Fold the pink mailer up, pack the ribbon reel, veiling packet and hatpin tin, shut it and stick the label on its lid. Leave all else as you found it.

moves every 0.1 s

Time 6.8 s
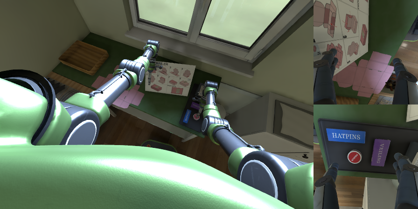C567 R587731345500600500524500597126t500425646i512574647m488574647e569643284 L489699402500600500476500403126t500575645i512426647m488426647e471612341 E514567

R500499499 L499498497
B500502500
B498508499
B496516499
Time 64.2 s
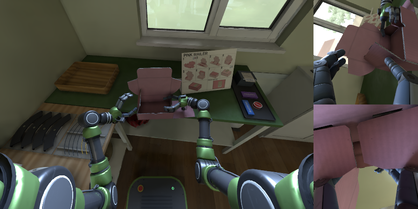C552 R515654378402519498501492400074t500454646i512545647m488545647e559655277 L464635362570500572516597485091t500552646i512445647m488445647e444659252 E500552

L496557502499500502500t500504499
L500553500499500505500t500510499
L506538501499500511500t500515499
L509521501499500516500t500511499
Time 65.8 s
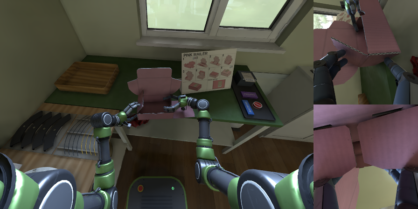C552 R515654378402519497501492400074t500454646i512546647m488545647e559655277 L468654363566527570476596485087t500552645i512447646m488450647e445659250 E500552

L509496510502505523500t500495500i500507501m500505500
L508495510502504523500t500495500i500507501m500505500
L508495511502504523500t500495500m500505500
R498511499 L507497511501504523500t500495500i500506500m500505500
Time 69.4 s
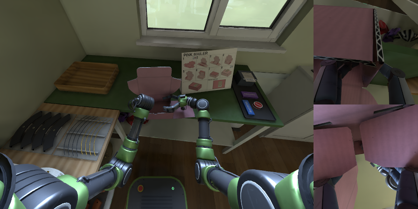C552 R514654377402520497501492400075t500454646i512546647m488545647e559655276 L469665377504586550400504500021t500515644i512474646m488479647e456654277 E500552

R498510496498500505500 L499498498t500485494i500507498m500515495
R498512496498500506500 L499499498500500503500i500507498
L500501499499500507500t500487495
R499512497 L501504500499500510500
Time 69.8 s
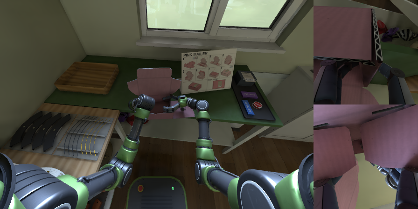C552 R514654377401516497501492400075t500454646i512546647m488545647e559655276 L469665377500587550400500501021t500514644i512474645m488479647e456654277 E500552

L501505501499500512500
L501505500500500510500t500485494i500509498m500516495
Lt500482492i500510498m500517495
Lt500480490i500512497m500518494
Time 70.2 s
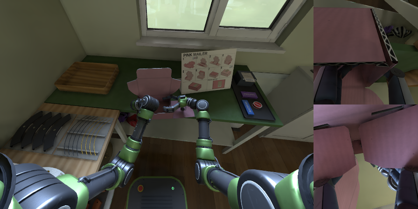C552 R514654377402517497501491400075t500454646i512545647m488545647e558655277 L469665377493586551400491500021t500515644i512474645m488480646e458654278 E500552

Lt500479490
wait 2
L499503500
L499501500
L499499500
L499498500
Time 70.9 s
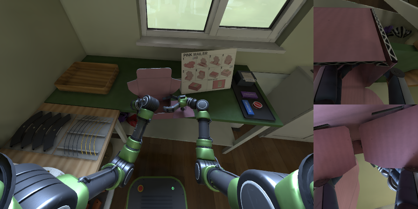C552 R514654377402518497501491400075t500454646i512546647m488545647e559655277 L469665377492586550400491500020t500515644i512474645m488480646e458654278 E500552

hold
L500497500
hold
L500499500
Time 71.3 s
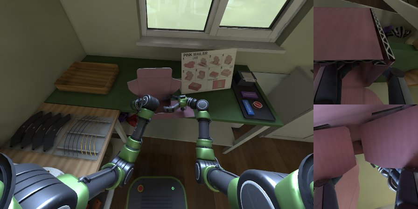C552 R514654377402518497501491400075t500454646i512546647m488545647e559655277 L469665377492586550400491500020t500514644i512475645m488480646e458654278 E500552

L500501500
L500504500
L500505500
L500506500
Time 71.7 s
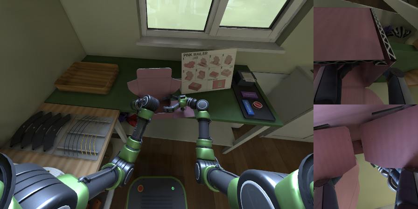C552 R514654377402518497501491400075t500454646i512546647m488545647e559655277 L469665377492586550400491500020t500514644i512475645m488480646e458654278 E500552

L500505500
L500505500499500501500
hold
hold
L499503500499500497500
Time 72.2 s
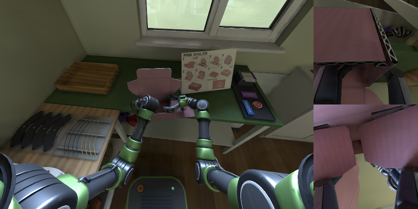C552 R514654377402517497501491400075t500454646i512546647m488545647e559655277 L469665377492586550400491500020t500514644i512475645m488481646e458654278 E500552

L499502500500500493500
L498500500500500489500
L498499500500500487500
L498499500500500486500
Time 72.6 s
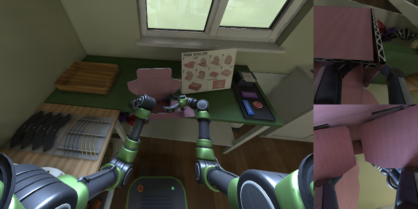C552 R514654377402518497501491400075t500454646i512546647m488545647e559655277 L469665377501586550400501500017t500513643i512477645m488481646e457654277 E500552

L499498500501500485500
L499498500501500486500i500507498m500517494
L500498500501500487500
L501498500500500490500
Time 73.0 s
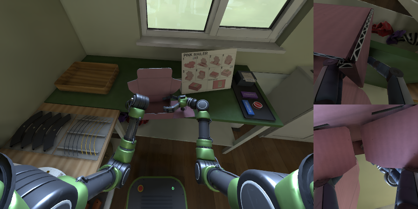C552 R514654377402518498501491400075t500454646i512546647m488545647e559655277 L468665377514585551401516500012t500510642i512481644m488483646e454655276 E500552

Li500503500m500517494
Lt500485492
hold
Li500502499
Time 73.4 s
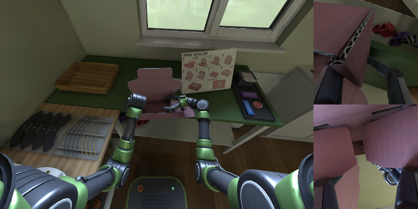C552 R514654377402518498501491400075t500454646i512547646m488545647e559655277 L468665377518584551402521500010t500510642i512482644m488483646e453655276 E500552

hold
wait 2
L503499501501501500500
L502499501m500516493
L501499501
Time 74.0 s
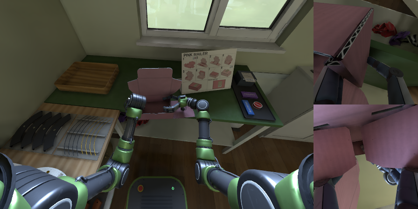C552 R514654377402518498501491400075t500454646i512547646m488545647e559655277 L468665377518584551402521501010t500509642i512482644m488484646e453655276 E500552

hold
L502499501500500500500t500486493
L503500501500499504500m500517493
L504500501499499509500
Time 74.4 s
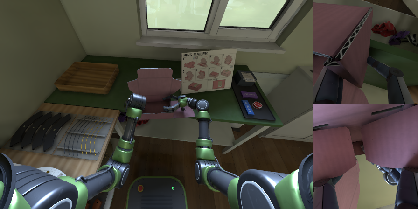C552 R514654377402518497501491400075t500454646i512547646m488545647e559655277 L468665377517584551402519501009t500509642i512482644m488484646e453655276 E500552

L504501501499499513500
L505501501499500515500
L505501501500500514500m500516493
L505502501500500514500t500483492i500504499m500518493
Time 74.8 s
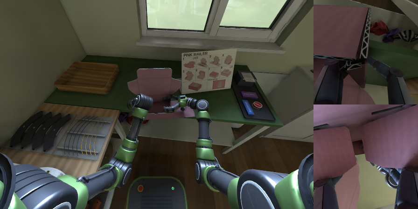C552 R514654377402518498501491400075t500454646i512546646m488545647e559655277 L468665377503586550400503501009t500510642i512482644m488485645e456654277 E500552

L505503501500500513500
L505504500500500512500i500504500m500516494
L504503500500500509500
Lt500481491i500503500
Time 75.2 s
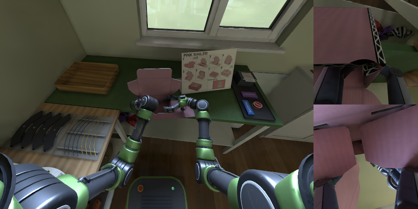C552 R514654377402518498501491400075t500454646i512546647m488545647e559655277 L469666377493586550400492501009t500511643i512483644m488487645e458654278 E500552

hold
hold
hold
L501501500499500495500
L499500500500500490500
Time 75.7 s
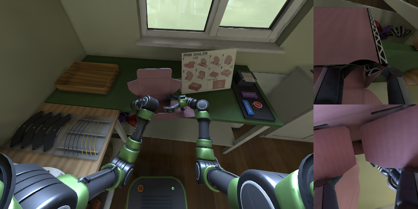C552 R514654377402518497501491400075t500454646i512546647m488545647e559655277 L469666377492586550400491501009t500510643i512483644m488487645e458654278 E500552

R498511498 L497499500500500486500
L497498500500500485500
R497511498 L497497499500500486500t500482490i500507497m500515494
L497497499501500487500t500482491m500516494
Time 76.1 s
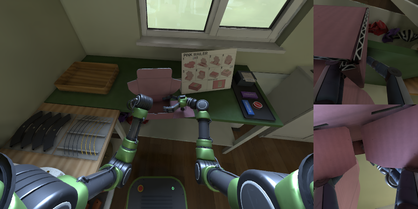C552 R514654377402518498501491400075t500454646i512547646m488545647e559655276 L468665377506586550400506501004t500507642i512485644m488487645e455655277 E500552

L498498499501499491500m500517493
Lm500519493
Lt500484492i500507498
L500499500500500499500
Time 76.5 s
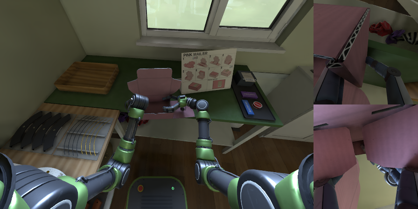C552 R514654377402518498501491400075t500454646i512547646m488545647e559655276 L467665377512585551401514500004t500506642i512485644m488486646e454655276 E500552

hold
hold
hold
hold
